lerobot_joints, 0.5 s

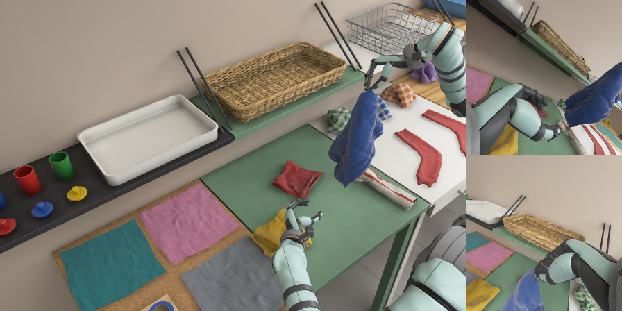R joints 77 31 -18 112 99 -131 120, 501 -31 449, 6 50 -86, 100 2 8, 0, tips 13 32 105, 18 40 105, 7 40 106. L joints 2 58 -11 113 141 -31 11, 431 215 202, 1 -99 -15, -100 -1 0, 40, tips 13 -14 104, 18 -66 105, 3 -67 105. Torso joints 237. Base. Camera -71 796 1028, 64 -42 -65, -58 -81 -4
{"right_j1.pos": 76.8, "right_j2.pos": 31.1, "right_j3.pos": -17.8, "right_j4.pos": 112.3, "right_j5.pos": 99.2, "right_j6.pos": -130.6, "right_j7.pos": 120.2, "right_grip.pos": 0, "right_thumb_x.pos": 12.7, "right_thumb_y.pos": 32.2, "right_thumb_z.pos": 105.2, "right_index_x.pos": 17.6, "right_index_y.pos": 40.4, "right_index_z.pos": 104.9, "right_middle_x.pos": 6.7, "right_middle_y.pos": 40.4, "right_middle_z.pos": 106.2, "left_j1.pos": 1.8, "left_j2.pos": 58.2, "left_j3.pos": -11.3, "left_j4.pos": 113.3, "left_j5.pos": 141.0, "left_j6.pos": -30.6, "left_j7.pos": 11.2, "left_grip.pos": 50, "left_thumb_x.pos": 12.9, "left_thumb_y.pos": -13.8, "left_thumb_z.pos": 104.2, "left_index_x.pos": 17.7, "left_index_y.pos": -65.8, "left_index_z.pos": 105.4, "left_middle_x.pos": 3.2, "left_middle_y.pos": -67.5, "left_middle_z.pos": 104.8, "t1.pos": 236.7, "forward.pos": 0.0, "left.pos": 0.0, "turn_left.pos": 0.0}

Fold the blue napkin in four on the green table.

{"right_j1.pos": 84.8, "right_j2.pos": 37.2, "right_j3.pos": -30.8, "right_j4.pos": 115.6, "right_j5.pos": 101.8, "right_j6.pos": -137.9, "right_j7.pos": 148.7, "right_grip.pos": 0, "right_thumb_x.pos": 15.2, "right_thumb_y.pos": 55.1, "right_thumb_z.pos": 95.3, "right_index_x.pos": 16.5, "right_index_y.pos": 28.5, "right_index_z.pos": 99.0, "right_middle_x.pos": 4.3, "right_middle_y.pos": 32.9, "right_middle_z.pos": 102.0, "left_j1.pos": 6.4, "left_j2.pos": 45.3, "left_j3.pos": -16.0, "left_j4.pos": 107.2, "left_j5.pos": 137.8, "left_j6.pos": -27.3, "left_j7.pos": 6.9, "left_grip.pos": 52, "left_thumb_x.pos": 12.9, "left_thumb_y.pos": -11.8, "left_thumb_z.pos": 104.2, "left_index_x.pos": 17.7, "left_index_y.pos": -66.8, "left_index_z.pos": 105.4, "left_middle_x.pos": 3.2, "left_middle_y.pos": -65.9, "left_middle_z.pos": 104.8, "t1.pos": 237.1, "forward.pos": 0.1, "left.pos": 0.0, "turn_left.pos": 0.0}
